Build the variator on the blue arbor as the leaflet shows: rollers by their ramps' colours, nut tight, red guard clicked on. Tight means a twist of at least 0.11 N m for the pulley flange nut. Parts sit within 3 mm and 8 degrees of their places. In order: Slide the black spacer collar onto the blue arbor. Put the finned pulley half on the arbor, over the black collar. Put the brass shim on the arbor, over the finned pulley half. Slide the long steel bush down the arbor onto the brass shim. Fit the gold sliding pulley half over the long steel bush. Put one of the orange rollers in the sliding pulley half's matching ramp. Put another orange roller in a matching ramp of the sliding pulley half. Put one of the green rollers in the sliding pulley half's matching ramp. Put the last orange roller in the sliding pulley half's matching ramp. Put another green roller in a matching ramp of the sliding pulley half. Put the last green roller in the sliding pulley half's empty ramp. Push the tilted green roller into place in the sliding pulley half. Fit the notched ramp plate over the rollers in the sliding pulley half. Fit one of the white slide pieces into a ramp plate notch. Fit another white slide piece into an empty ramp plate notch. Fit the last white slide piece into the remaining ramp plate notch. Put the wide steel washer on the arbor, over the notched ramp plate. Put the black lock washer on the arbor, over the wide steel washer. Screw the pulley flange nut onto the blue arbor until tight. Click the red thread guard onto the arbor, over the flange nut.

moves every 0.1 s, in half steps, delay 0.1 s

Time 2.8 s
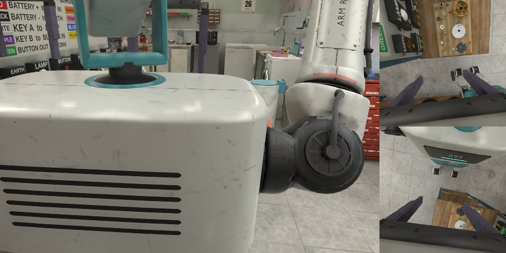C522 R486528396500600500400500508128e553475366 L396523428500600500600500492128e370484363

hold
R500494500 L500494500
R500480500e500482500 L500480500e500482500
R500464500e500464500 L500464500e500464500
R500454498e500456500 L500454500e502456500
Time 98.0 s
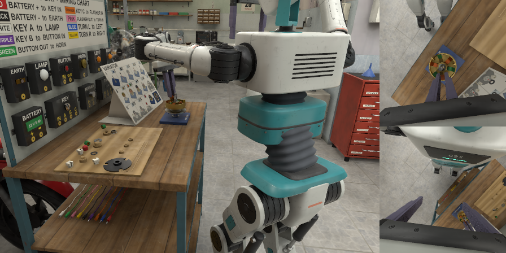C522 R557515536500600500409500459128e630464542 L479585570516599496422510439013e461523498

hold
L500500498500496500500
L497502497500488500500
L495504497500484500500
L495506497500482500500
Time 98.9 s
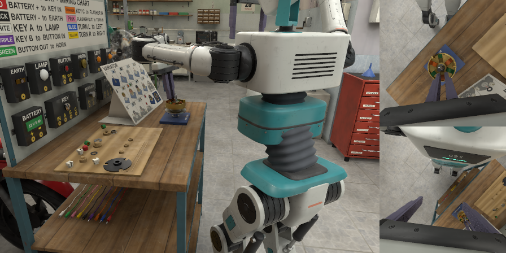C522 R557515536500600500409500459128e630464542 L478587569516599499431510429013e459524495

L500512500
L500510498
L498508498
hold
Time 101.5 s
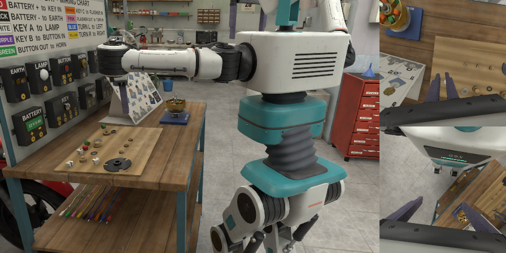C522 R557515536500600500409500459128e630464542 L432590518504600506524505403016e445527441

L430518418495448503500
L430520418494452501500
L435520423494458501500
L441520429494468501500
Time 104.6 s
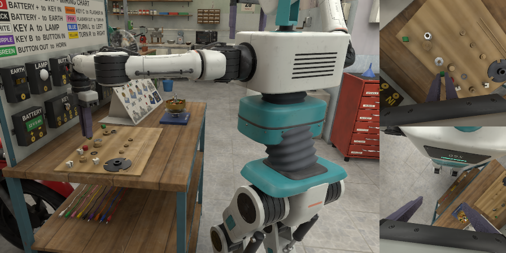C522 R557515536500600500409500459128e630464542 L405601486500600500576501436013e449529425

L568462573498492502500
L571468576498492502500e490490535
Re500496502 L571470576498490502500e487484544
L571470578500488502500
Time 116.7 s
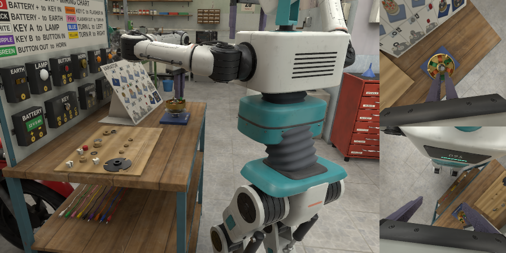C522 R557515536500600500409500459128e630463542 L488584560498599516568489572013e452521484

L500500500
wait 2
L500502502
L500506502
L500508500
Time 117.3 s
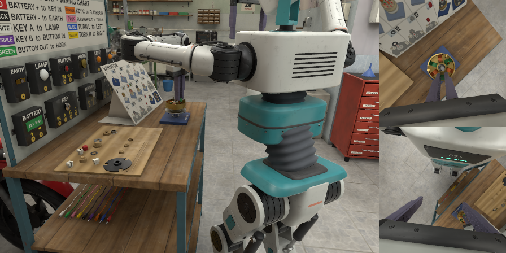C522 R557515536500600500409500459128e630463542 L488586560498599516568489573013e452522484

L500508500
L500510500
L500510500
L500510500
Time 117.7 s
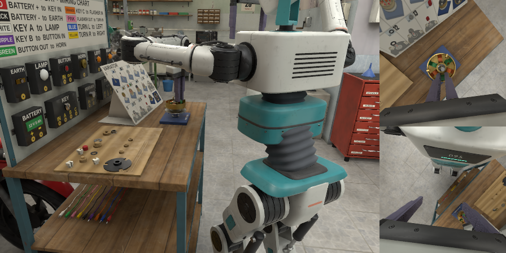C522 R557515536500600500409500459128e630463542 L488588560498599516568489573013e452523484

L500510500
L500508500
L500506500
L500504498
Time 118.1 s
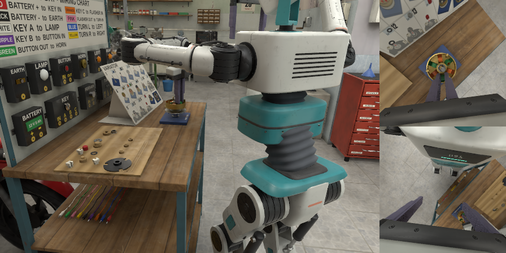C522 R557515536500600500409500459128e630463542 L488589560498599516568489573013e452524484

hold
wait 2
L500500502500500500510
L500500502500500500503
L500492500
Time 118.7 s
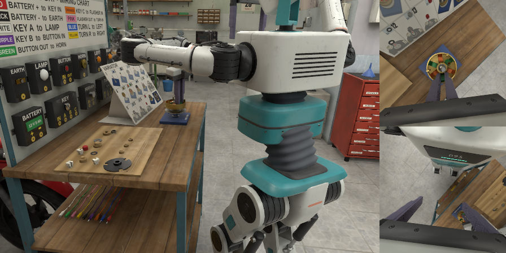C522 R557515536500600500409500459128e630463542 L488590560498599516568489573013e452524484

L499480496
L501460494e498478492
L500440490e501468494
L490436474498500500522
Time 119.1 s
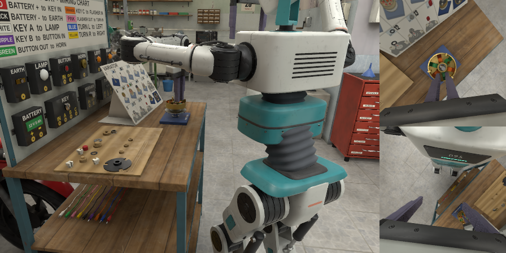C522 R557515536500600500409500459128e630463542 L488585559498599516568489572016e452522483

L476448442
L464474416
L459502403498500498500
L459518401496500499500
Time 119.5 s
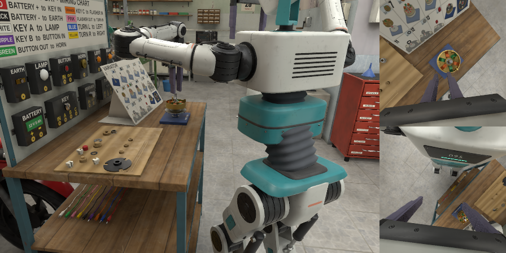C522 R557516536500600500409500459128e630463542 L483575548498599516568490573038e448518472

L459524401494500499500
L459526401494500499500
L458528399493500497500
L459526401493500497500
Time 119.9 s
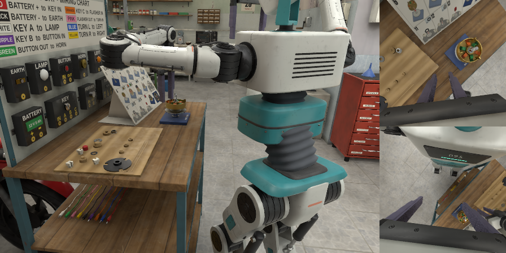C522 R557516536500600500409500459128e630463542 L474579526499599513568491573038e445523449

L459526401492500500500
L459526401492500500500
L459526401494500499500
L459526401493500497500
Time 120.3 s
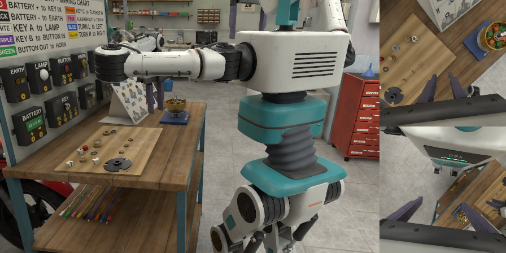C522 R557516536500600500409500459128e630463542 L465585504500600509568493573038e449528425

Re502500500 L459526401493500497500e549520411
L461524400494500499500e555520418
L461524400494500499500e559514425
L459526401492500500500e559514433
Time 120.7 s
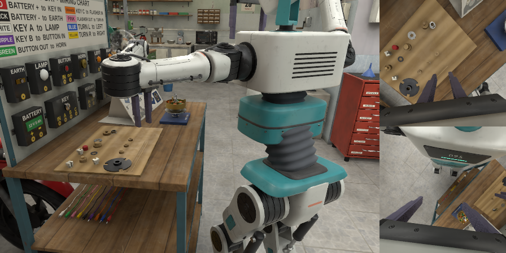C522 R557516536500600500409500459128e630464542 L456590483501600506568495573038e460532404

L457526401
L461524408496500501500
L467522417496500501500
L469522429496500501500
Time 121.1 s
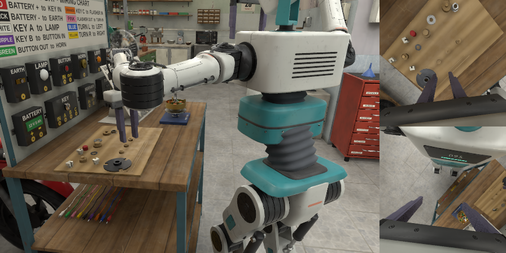C522 R557515536500600500409500459128e630463542 L447596461502600502568497573038e474534390

L471526437496500501500e530504481
L479528453
L490530476
L496522493
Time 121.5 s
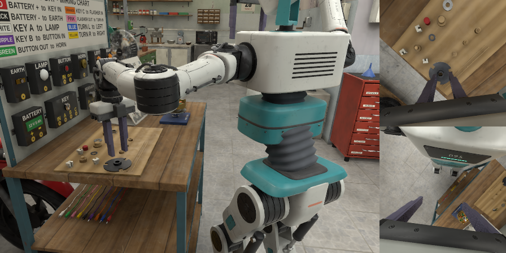C522 R557516536500600500409500459128e630463542 L441602448502600500568498573038e481534385

hold
L500502500
hold
hold
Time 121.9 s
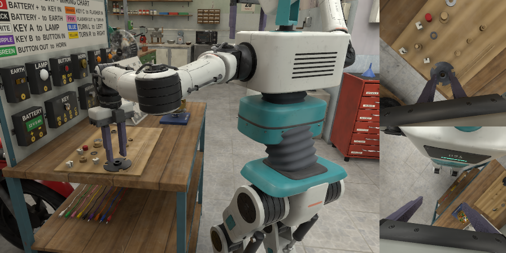C522 R557515536500600500409500459128e630463542 L440605447502600500568499573038e482534385

R495508503498504498460 L500486500
R487518507496510499460 L500470502
R480532511491520498460 L501448506
R474540514489528496460 L505430513500500498540e487498507
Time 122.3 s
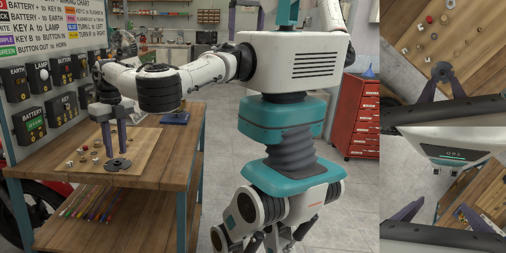C522 R555518537500600498407500464107e629464543 L440600447501600500568499573038e482534385

R471544515485534495460 L513430532497496497540
R468544513483538496460e475514516 L523442554497494497540e452476532
R470542513483538498460e481514515 L531458575495492495540e437470547
R472538511484538500460e488516519 L537470588494488491537e426482564
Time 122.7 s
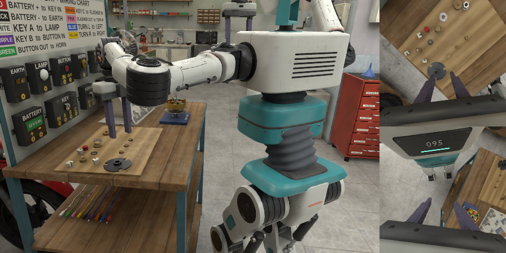C522 R548528540502599485400500491061e623467546 L444586456503600498566499575059e476531388

R472536511482540502464e495518522 L540476595493486489500e421492577
R472536513482540504500 L541478599493484489500e424494589
R472534511482538504500 L543480599493482489500
R472530511482538504500 L543478599493480487500
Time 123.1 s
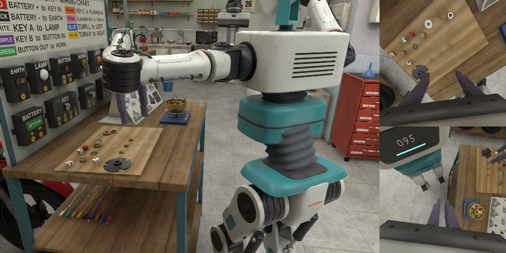C522 R541537542493596471403500524014e621472552 L454580479512599493555499583085e456528411

R472530511485538506500 L543480599493480485500
R474530512485540507500 L544480601493480485500
R474530510484540510500 L545478598493480485500
R472530513484538510500e522512514 L545478598495480487500
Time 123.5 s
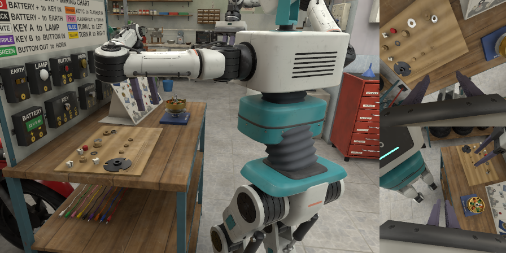C522 R536543544481592465413500548014e622475555 L463576498522597489544500590085e448527429

R470530513486538511500 L544478601497480486500e489490595
R470528513489540513500 L542478601496480484500e495486595
R473528514489540513500 L544478601497480486500
R471528517489538513500 L544478601497480486500
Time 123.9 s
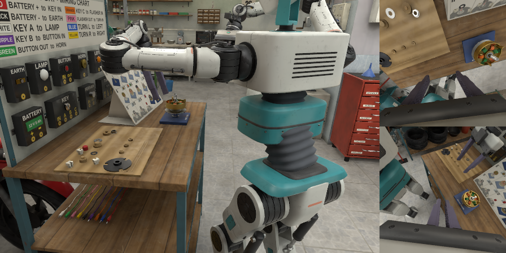C522 R530549547462585464431500572014e627478558 L473571520534593489529500596085e445525452

R471530517489538515500 L544478601499482488500
R471530517489538517500 L541480599500484490500
R471530519491538516500 L537482592500488490500
R470532521493540516500 L533488583500490492500
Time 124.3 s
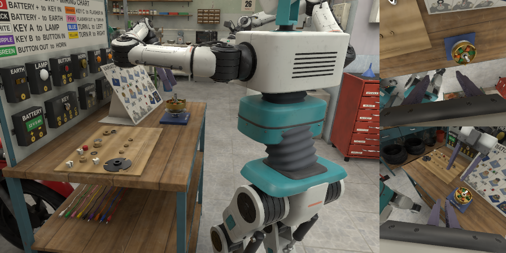C522 R523556551443577471454500589014e632480560 L482566542544589492517501599085e448524473

R468532522496540517500 L526504570501492496500
R466534522496538517500 L519522555502494498500
R465536525496538519500 L513540538e512508524
R463540525498540519500 L506552525
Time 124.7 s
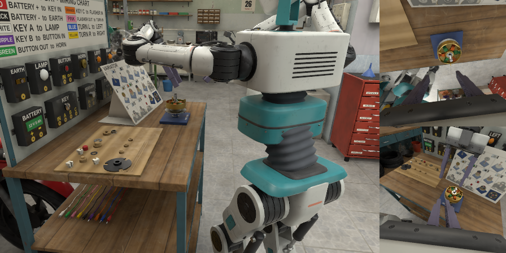C522 R516563556428568487482500598014e630480560 L488568556548588493512501599085e454524486

R463540525500538516500 L501558514
R463542525501532514500 L500560508
R461544519502522510500 L499550506
R460544513501512506500 L499534504
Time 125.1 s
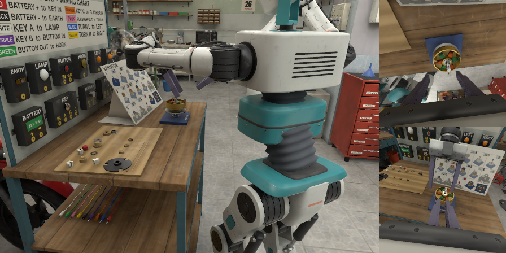C522 R508573561420559506508500600014e618480559 L488581559548588494512501599085e455529489

R459542509 L500518502
R460540505
R468532503
R478522501
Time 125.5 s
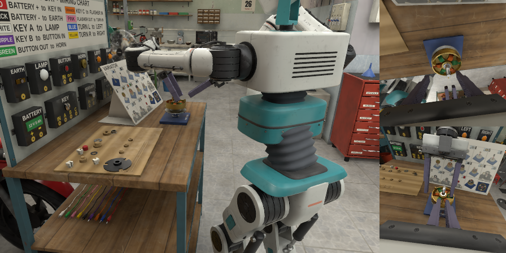C522 R499582563419558509511500599014e606488560 L489584560547588494512500599085e455531489

R488510501
hold
hold
hold
R494506501
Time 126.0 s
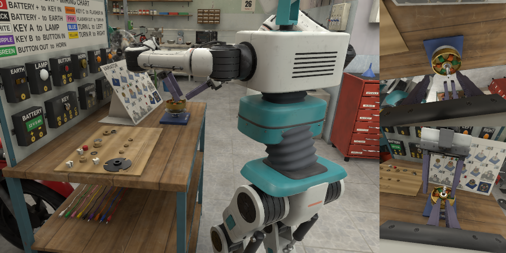C522 R497584563419558509511500599014e603490561 L489584560547588494512500599085e455531489

R486512503500502502500
R484514504
R486512503500500500500
R492506502
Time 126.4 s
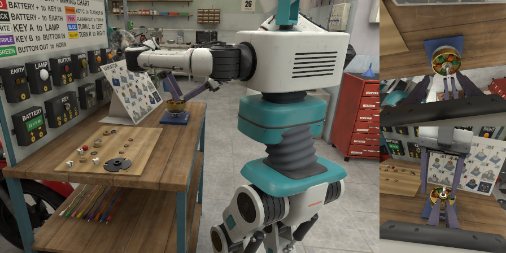C522 R494587564418557510512500599014e601493561 L488584560547588494512500599085e455531489

hold
hold
R500500500500500500486
hold
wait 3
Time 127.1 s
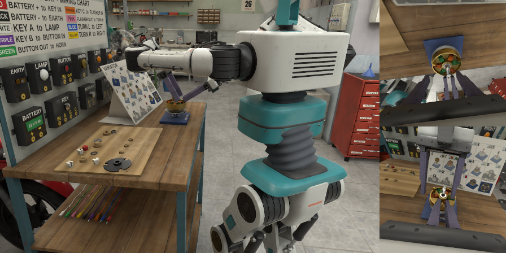C522 R494587564419557510512500599009e600494561 L488584560547588494512500599085e455531489

hold
hold
hold
L500502500
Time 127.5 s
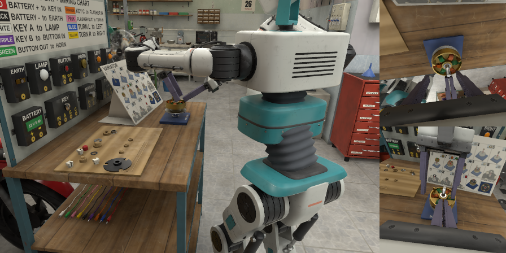C522 R494587564418557510512500599004e600494561 L488584560547588494512500599085e455531489

L500506500
L500510500
L500510500
L500510500
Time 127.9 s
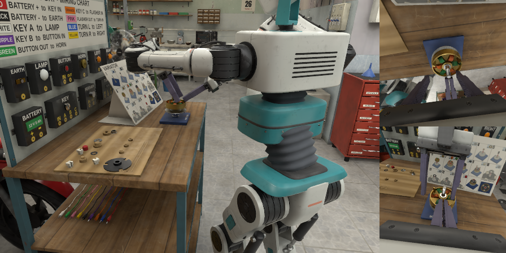C522 R494587564418557510512500599004e600494561 L489586560547588494512500599085e455531489

L500510500
L500510500
L500510500
L500510500
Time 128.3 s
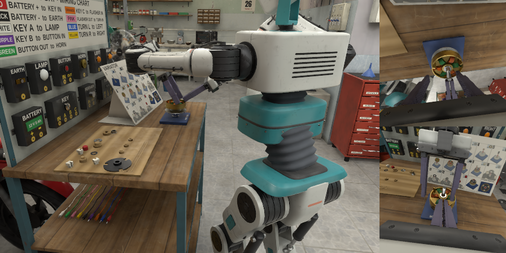C522 R494587564418557510512500599004e600494561 L489588560547588494512500599085e455532489

L502510500500498500500
L500510500
L498510500
L498508500
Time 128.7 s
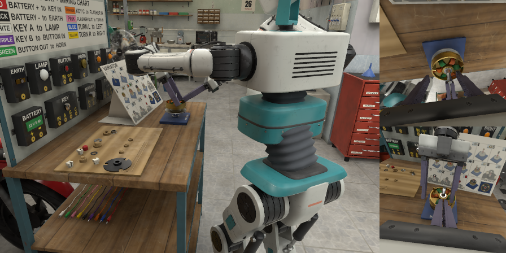C522 R494587564418557510512500599004e600494561 L488590560547588495511500599085e455533488

hold
L498500500
hold
L498500502
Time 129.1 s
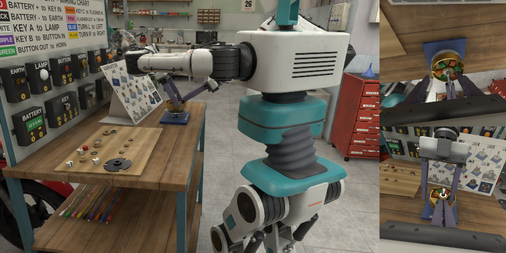C522 R494587564418557510512500599004e600494561 L488591560548588494511500599085e455534488

L499500504
L498502502500500502500
L500502498501500506500
L499502496502500508500
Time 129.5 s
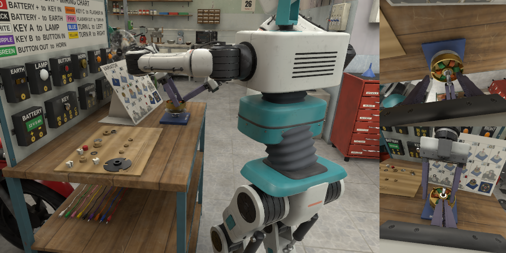C522 R494587564418557510512500599004e600494561 L488591560547588495511500599085e455534489

L498500498502500510500
L498500500500500510500
L500502500500500508500
L500502502500500508500
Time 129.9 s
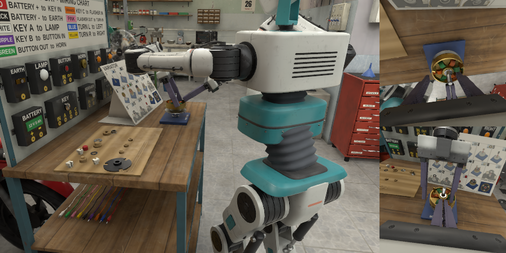C522 R494587564418557510512500599004e600494561 L488591560540592495511500599085e454533488

L498500502502500508500
L498500502502500508500
hold
L500502498
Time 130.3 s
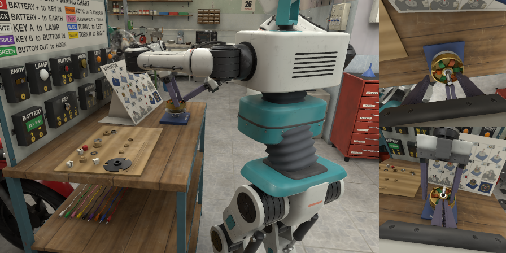C522 R494587564418557510512500599004e600494561 L488591560535594496511500599085e454532488

L497502497
hold
L498500498
R500500500 Le500494500
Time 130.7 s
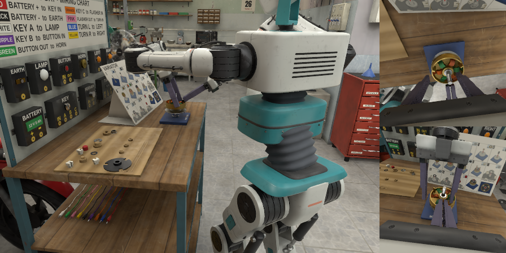C522 R494587564418557510512500599004e600494561 L488592560535594496511500599085e454532488

Re502502502
Le500498500
hold
hold
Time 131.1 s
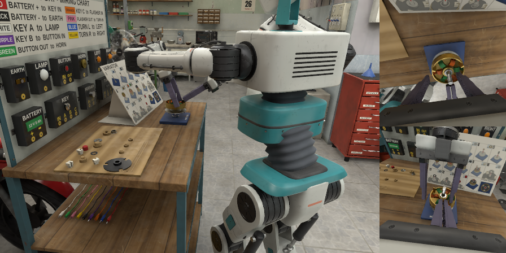C522 R494587564419557510512500599004e600494562 L487591560535594496511500599085e454531488

L502500500
L502500500500500498500
L504500501499500496500
L504498501499500496500
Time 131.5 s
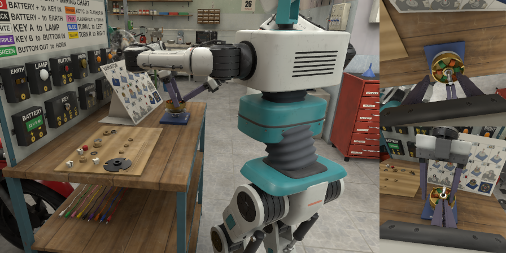C522 R494587564418557510512500599004e600494562 L488591560536593496511500599085e454531488

L504494501499500494500
L504490499500500492500
L504484501500500492500
L500482500498500492500
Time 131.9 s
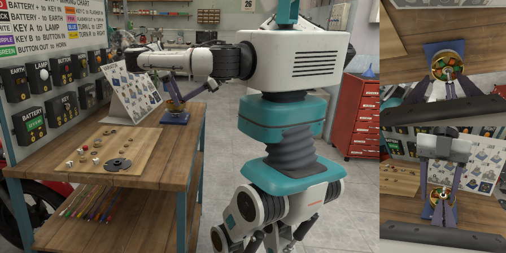C522 R494587564418557510512500599004e600494562 L488590560540591496511500599085e454532488

L502482500498500492500
L500482500501500494500
L502482500501500494500
L500482500499500494500
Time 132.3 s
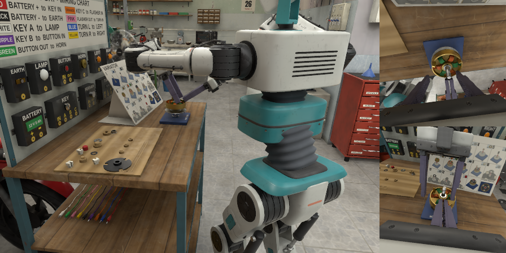C522 R494587564418557510512500599004e600494562 L489586560545589495511500599085e454531488

L500490500499500496500
hold
hold
hold
L494504499500500502500
